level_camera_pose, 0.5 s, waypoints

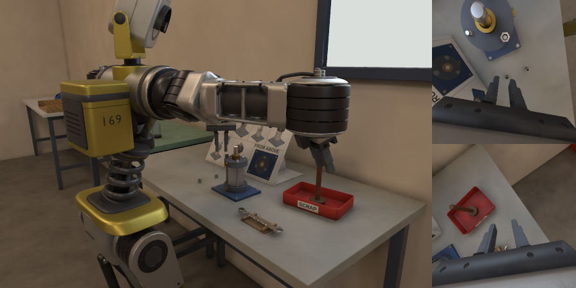R 277 274 774, 39 91 12, 27 1 -96, 32. L 14 336 1161, 0 100 0, -100 0 0, 22. Base. Camera 473, 0 26 96, 100 2 0
R569569443539591512527501404032 L504584540500600500400500500022 B500500500

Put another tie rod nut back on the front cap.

R569569444 L498601550500600500423500436022
